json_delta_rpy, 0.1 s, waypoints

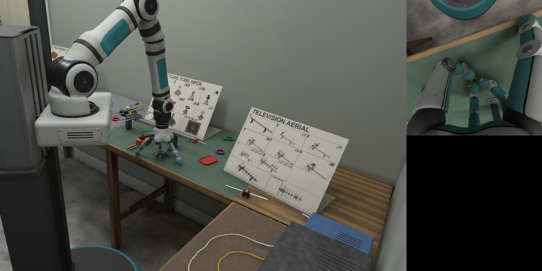R 367 256 1, 0 0 -100, 49 87 -1, 9, tips 0 -12 132, 104 -34 136, 7 10 132, -8 11 133, -106 -34 136. Base. Camera 229 -1012 676, 23 89 -40, 97 -22 7

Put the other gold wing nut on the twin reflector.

{"arm": {"position": {"x": 0.1, "y": 1.1, "z": 20.2}, "rotation": {"roll": 0.1, "pitch": -0.1, "yaw": 0.0}, "grip": 0.00, "thumb": {"thumb_x": 0.0, "thumb_y": 3.4, "thumb_z": -2.2}, "index": {"index_x": -3.8, "index_y": 1.3, "index_z": 2.6}, "middle": {"middle_x": -1.8, "middle_y": -2.4, "middle_z": -2.3}, "ring": {"ring_x": 1.4, "ring_y": -2.0, "ring_z": -2.5}, "little": {"little_x": 4.5, "little_y": 1.5, "little_z": 3.6}}, "base": {"forward": -0.7, "left": 0.2, "turn_left": 0.0}}
